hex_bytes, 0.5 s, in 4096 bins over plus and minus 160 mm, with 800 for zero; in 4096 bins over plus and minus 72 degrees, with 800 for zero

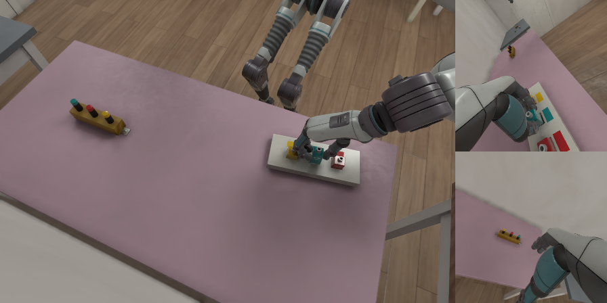R -321 360 743, 0 100 0, -60 0 -80, 119, tips 21 -14 152, 30 130 154, 6 130 155. L 227 588 313, 5 99 -9, 97 -7 -23, 21, tips 22 -36 153, 34 -78 154, 9 -78 154. Camera 648, -1 88 48, 100 1 0

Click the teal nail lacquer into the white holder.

8008008008008008000008008008008008008008008008008267EB85E8298337FCF12800800800800800800800800800
